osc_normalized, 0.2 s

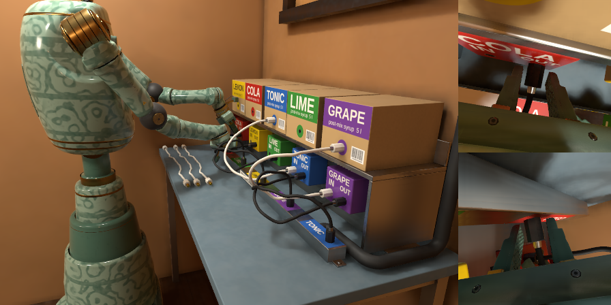R 551 82 854, 42 74 -53, -87 50 0, 31. L 614 151 910, 53 1 -85, 0 -100 -1, 31. Base. Camera 127 -1250 1253, 29 91 -28, 95 -31 -1

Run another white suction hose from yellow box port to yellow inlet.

[-0.060, -0.104, 0.077, -0.027, 0.009, 0.035, 0.44, -0.080, -0.002, 0.118, -0.001, 0.001, 0.028, 0.44, 0.000, 0.000, 0.000]
